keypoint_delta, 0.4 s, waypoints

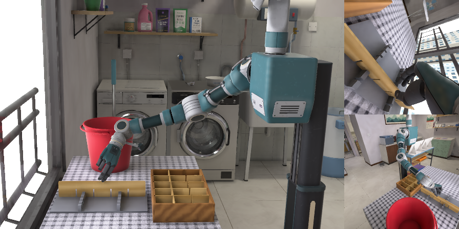R -272 676 1731, -49 87 -3, 6 1 -100, 16, tips 15 31 124, 21 62 125, 4 62 125, -10 38 59, -21 37 55. Base. Camera 1502, 1 23 97, 100 -2 0

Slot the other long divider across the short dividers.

R500524500500499499500499499t500500500i500499500m500500500r500500500l501500500 B500500500
